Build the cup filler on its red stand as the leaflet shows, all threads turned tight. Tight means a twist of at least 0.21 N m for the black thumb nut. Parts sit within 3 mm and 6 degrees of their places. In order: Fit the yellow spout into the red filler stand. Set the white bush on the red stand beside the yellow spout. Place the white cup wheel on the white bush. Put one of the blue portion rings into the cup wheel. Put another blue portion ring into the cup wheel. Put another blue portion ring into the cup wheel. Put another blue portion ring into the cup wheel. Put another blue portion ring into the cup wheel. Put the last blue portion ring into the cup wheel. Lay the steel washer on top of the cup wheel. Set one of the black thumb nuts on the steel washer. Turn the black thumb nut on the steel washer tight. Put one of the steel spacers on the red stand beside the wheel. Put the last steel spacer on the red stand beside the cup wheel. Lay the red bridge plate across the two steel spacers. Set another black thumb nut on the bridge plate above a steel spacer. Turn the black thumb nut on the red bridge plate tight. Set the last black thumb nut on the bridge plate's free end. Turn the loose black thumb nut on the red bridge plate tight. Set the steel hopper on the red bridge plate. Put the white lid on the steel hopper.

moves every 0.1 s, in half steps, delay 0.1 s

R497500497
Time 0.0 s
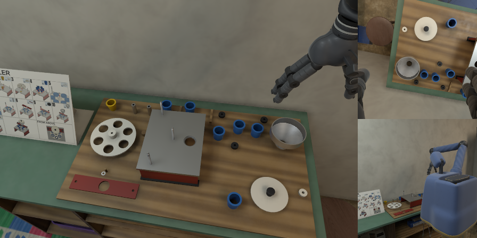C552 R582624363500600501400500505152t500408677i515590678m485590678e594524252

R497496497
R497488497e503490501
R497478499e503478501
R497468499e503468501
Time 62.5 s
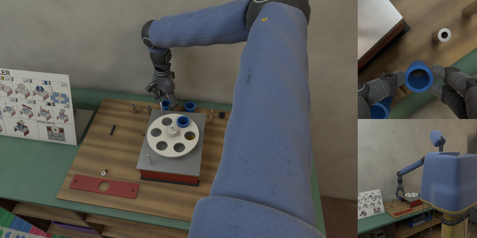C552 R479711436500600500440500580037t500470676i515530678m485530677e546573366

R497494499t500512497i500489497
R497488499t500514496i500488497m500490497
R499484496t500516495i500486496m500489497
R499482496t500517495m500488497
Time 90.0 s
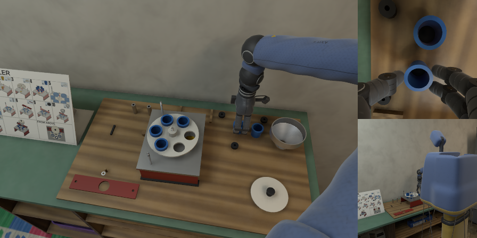C552 R554711406500600501487501401041t500468677i515532678m485531678e608576325

Rt500516495i500488497m500488497
R497498497t500517494i500487496m500486496
R497494497t500517495i500487497
R499488498
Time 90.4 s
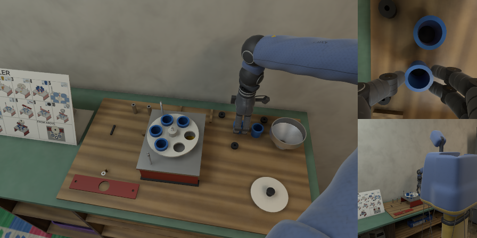C552 R554711406500600501487501401038t500470676i515531677m485530678e608576325

R499484498t500516495
R497480499
R497478499
R494470496m500487497
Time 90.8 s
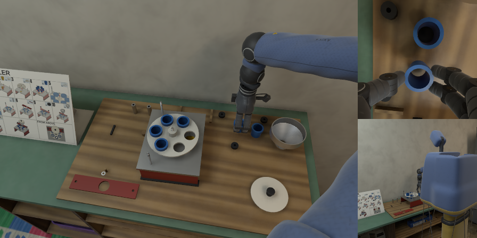C552 R554708406500600501487501401038t500470676i515531678m485530678e609575324

R489458491
R474446485
R456440474
R439442461t500515496i500488497e496472501
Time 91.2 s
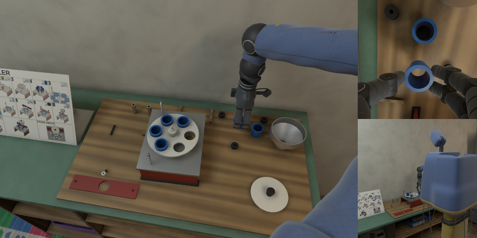C552 R552699404500600501487501401038t500470676i515531678m485530678e610571323

R426444455500502500500m500488497e493470504
R417448452e487472511
R416454448t500514496
R416458448
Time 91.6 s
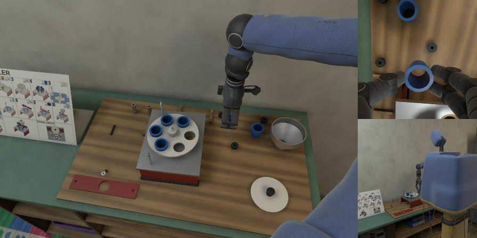C552 R537687395500600502486502401038t500470676i515531678m485530678e609565323

R413458446e468454525
R416458448t500513496i500489497m500489497e463442527
R413458446e463456527
R412464445498502501500
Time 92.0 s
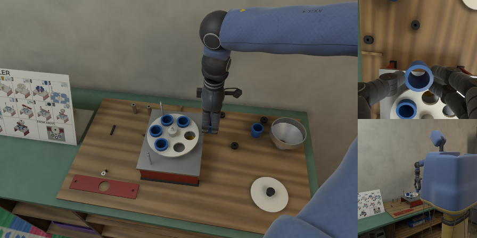C552 R521679386501600502486502401038t500470676i515531678m485530678e603556328

R410468445e457458531
R418482449e448450534
R427496457e452470533
R445512466e467500528
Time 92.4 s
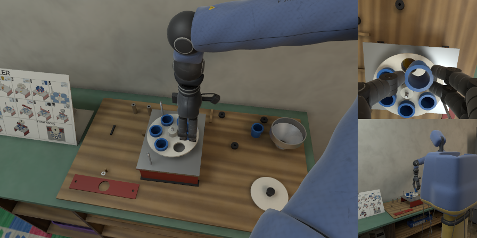C552 R500671373501600502485502401038t500470676i515531678m485530678e593547335

R468526479e485516518
R486524490
R496514495
hold
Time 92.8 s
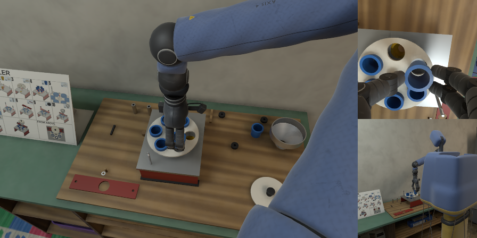C552 R492675368501600501485501401038t500470676i515531678m485530678e588548340

hold
hold
R496506499
R497512499
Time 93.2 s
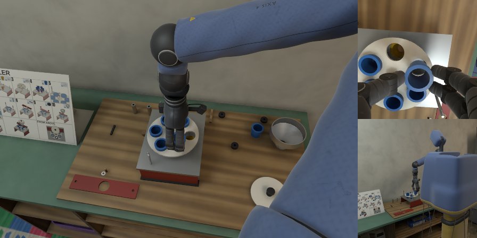C552 R492675368500600501485501401038t500470676i515531678m485530678e588548340

R497514499
R497512497
R497512497
R497516497
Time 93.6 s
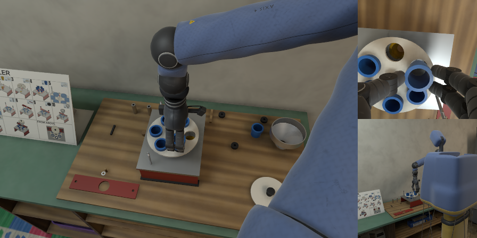C552 R492678368500600501485501401038t500470676i515531678m485530678e587550341

R497518499
R497518499
R499518496
R499520496
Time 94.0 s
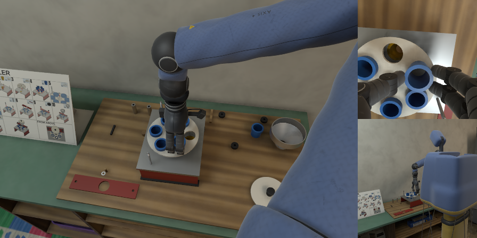C552 R492681369500600501485501401038t500470676i515531678m485530678e587553341

R497520499
R497518499
R499512498
hold
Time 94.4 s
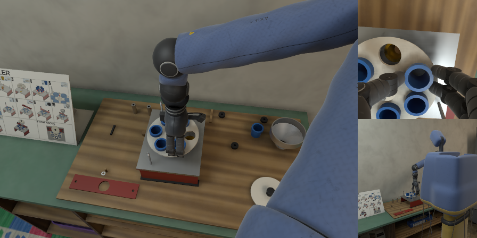C552 R492685368500600501485501401038t500470676i515531678m485530678e587556342

hold
hold
R497498497t500506499i500494499m500494499
Rt500501500i500499500m500499500
R497496499t500499500i500502500m500502500e499490498
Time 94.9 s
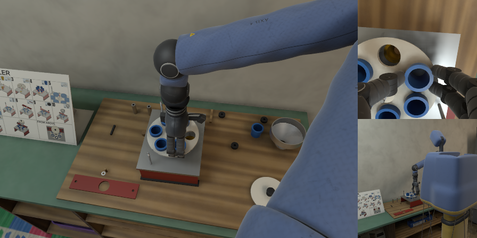C552 R492686368500600501485501401038t500470676i515531678m485530678e587556342

R497494499t500498500i500503500m500503500
R500484500500506500500t500497500i500503500m500503500
R509476501500512500500
R530476509500518500500m500502500
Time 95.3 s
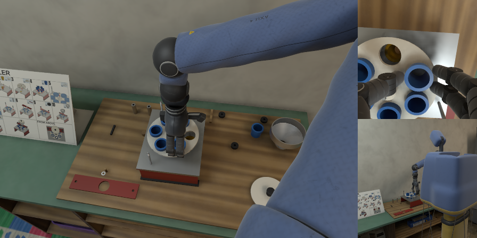C552 R493684369500600501483501401044t500467677i515534678m485533678e587554342

R552484519500522500500t500498500i500499500
R573500529500524500500i500499500
R583512534500524500500e554510453
R590522536500526500500e550512454
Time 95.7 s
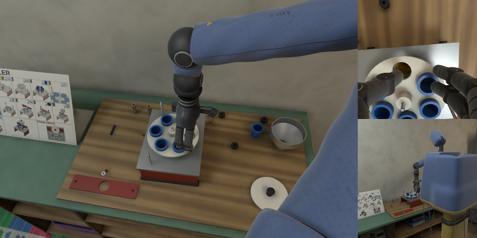C552 R504681373500600501468501405047t500464677i515534678m485534678e596554334

R590526538499526498500i500501500
R590528536499524498500
R589530534502524499500
R592528535502526499500e538520460
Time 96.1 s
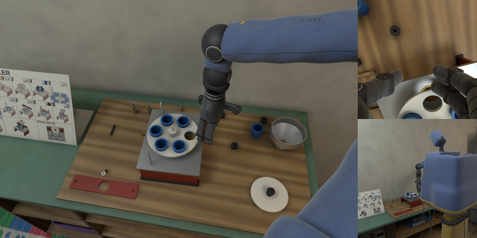C552 R524686381500600500451500413048t500464677i515534678m485534678e606557325

R592528535501526497500e531516467
R590528536501524497500e525518473
R590530536502524499500e523518474
R590530536502526499500
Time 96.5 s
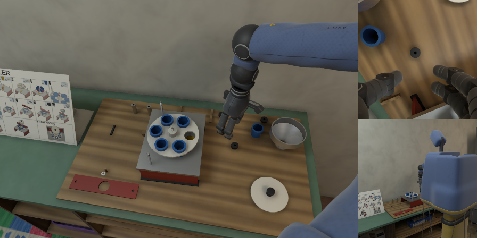C552 R542691388500600500437500422048t500464677i515535678m485534678e613562318

R589528534501526497500
R580524531501524497500
R565520525502524499500
R548514518502520499500e504506494
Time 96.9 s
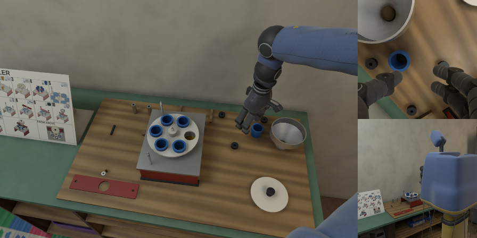C552 R562698396500600500423500436048t500464677i515535678m485534678e616566314

R533510512501514497500e503502497
R515504508501508497500
hold
hold
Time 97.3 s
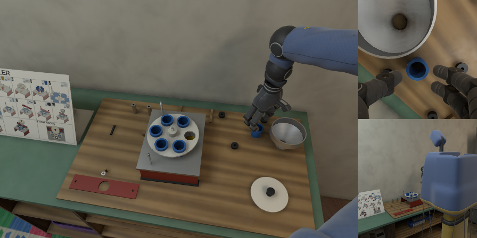C552 R572701400500600500416500446048t500464677i515535678m485534678e617567313

hold
hold
R497514499
R497530499
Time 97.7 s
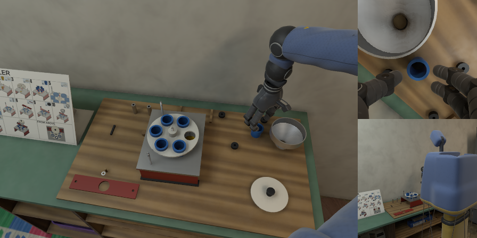C552 R572701400501600500415501447048t500464677i515535678m485534678e617567313

R497538497
R497538499
R497532499
R497522499
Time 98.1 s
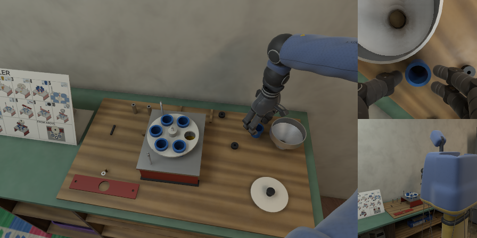C552 R572708400501600500415501447048t500464677i515535678m485534678e616571315

R497510497
hold
hold
hold
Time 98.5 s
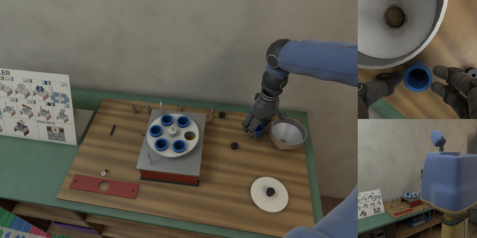C552 R572711400501600500415501447048t500464677i515535678m485534678e616573315

hold
Rt500505500i500496500m500495500
Ri500495500
Rt500505500m500495500
Rt500501500i500499500m500499500
Rt500509497i500494498m500494498
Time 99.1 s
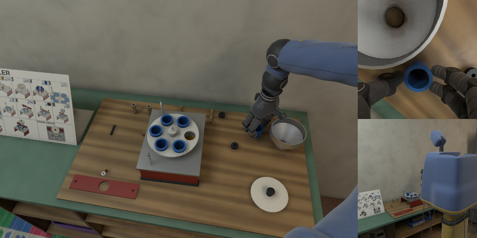C552 R572711400501600500415501447041t500467677i515532678m485531678e616573315

Rt500518494i500488497m500487496
Rt500520493i500486496m500485495
Rt500518494m500486496
R499498498
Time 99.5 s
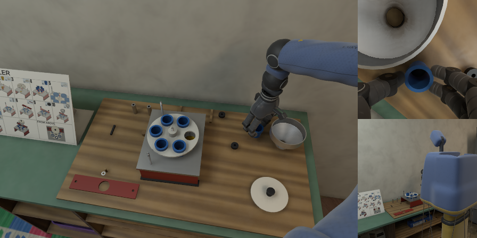C552 R572711400501600500415501447038t500470676i515531678m485530678e616573315

R499496498t500517495
R497492499
R497486499
R497482499t500516495
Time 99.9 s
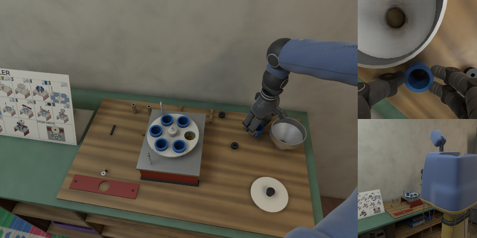C552 R572710400501600500415501447038t500470676i515531677m485530678e616573315

R497478499e501486497
R495474497e498484501
R479474494500504500500
R462476487500510500500
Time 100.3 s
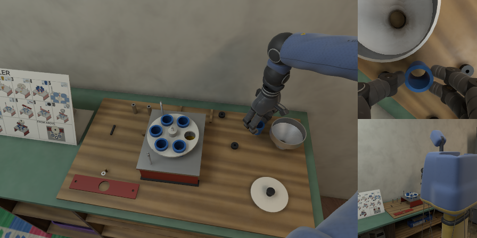C552 R571705400501600501415501447038t500470676i515531677m485530678e616570314

R444470483500516500500
R430462479500522500500
R418458474500524500500e486480515
R413456474500524500500
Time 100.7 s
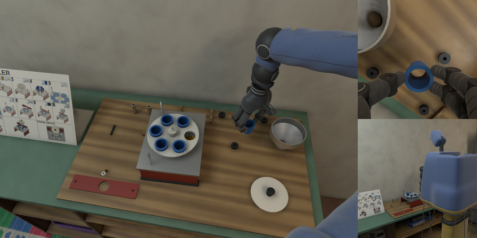C552 R561699397501600501410501457038t500470676i515531677m485530678e616568315

R411454472498524501500
R413452472498522501500
R412454474498522501500
R413454472498524501500e475480527
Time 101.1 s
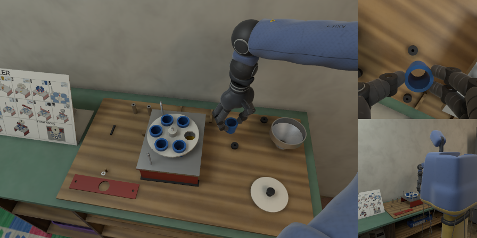C552 R540688391501600501403501476038t500470676i515531677m485530678e612564319

R413454472498524501500e473474528
R413456472500522500500e468478531
R412460474500524500500e463460533
R413464474498524501500e453448536
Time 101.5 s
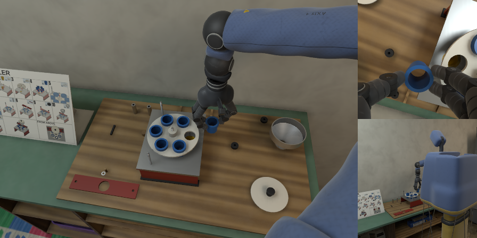C552 R521678385501600502400501494038t500470676i515531677m485530678e606559326

R420472476498522501500e460464532
R432484478498522501500e469484527
R453502484498518501500
R472514490501514502500
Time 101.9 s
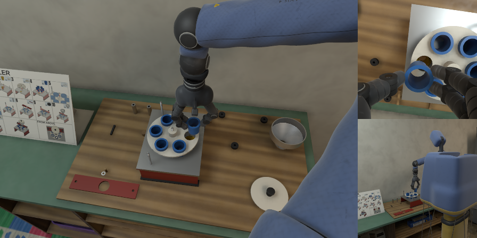C552 R505673380501600501401501511038t500470676i515531677m485530678e596551334

R485512494
R494506496500502500500
hold
hold
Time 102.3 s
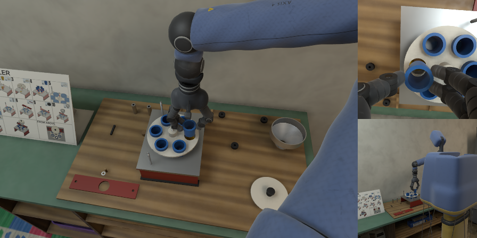C552 R503675380500600501401500515038t500470676i515531677m485530678e594553336

R499506498
R499510496
R501512496
R499512498
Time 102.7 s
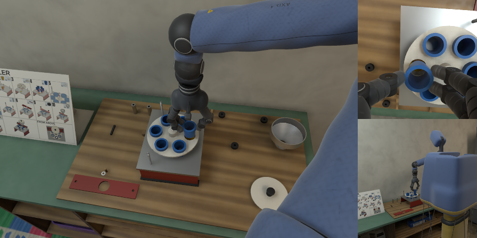C552 R503677380500600501401500515038t500470676i515531677m485530678e594553336

R499514498
R497516497
R497518497
R497518499
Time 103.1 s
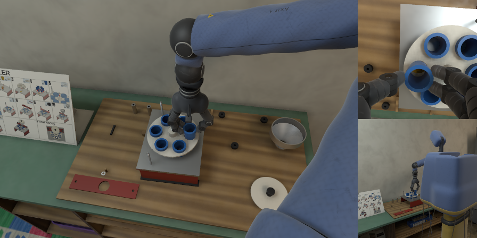C552 R503680380501600501401500515038t500470676i515531677m485530678e594555337

R497518499
R497518499
R499520498
R499518496e499508503
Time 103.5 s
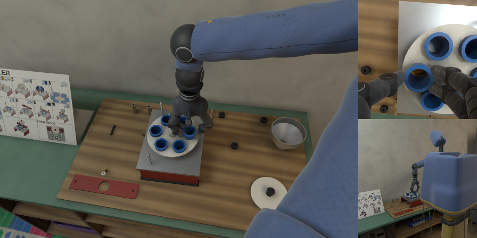C552 R503683380501600501401500515038t500470676i515531677m485530678e593558337

R497512497e502500499
hold
hold
hold
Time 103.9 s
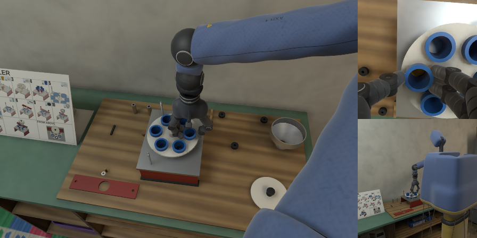C552 R503686380500600501401500515038t500470676i515531677m485530678e593559338

Rt500512497i500490498m500490498
R499498498t500504499i500497499m500497499
R497496499t500499500i500501500m500501500
R497492499t500498500i500502500m500502500
R497482497t500497500i500503500m500503500
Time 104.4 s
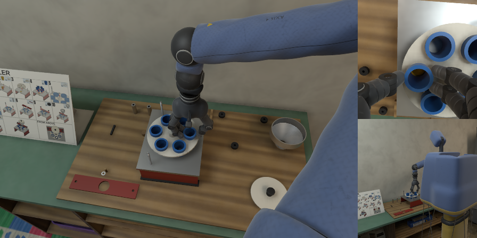C552 R503685380500600501401500515041t500468676i515532678m485531678e593558338

R499468496
R499456498
R497452499t500499500m500501500
R495470497t500498500m500501500
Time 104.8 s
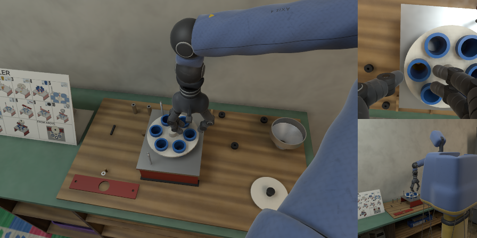C552 R503678380500600501401500515045t500466676i515534678m485533678e594555336

hold
hold
hold
Rm500501500
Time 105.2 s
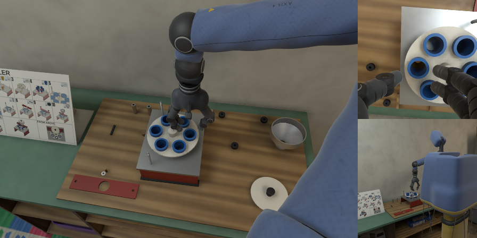C552 R503675380500600501401500515048t500464676i515534678m485534678e594553336

Rt500492503i500508503m500509503
Rt500473506i500525505m500525505
Rt500454503i500544503m500544503
Rt500457498i500545498m500545498
Rt500471495i500529496m500529496
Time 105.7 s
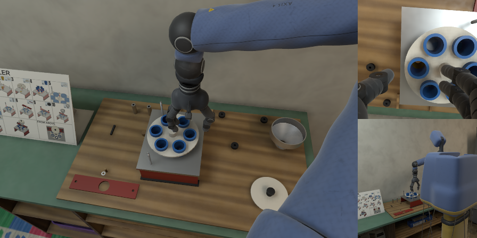C552 R503675379500600501401500515095t500440682i515557683m485557683e594553336

Rt500485496i500517496m500516496
Rt500492498
Rt500495498m500504498
R497498499t500503499i500497499m500497499
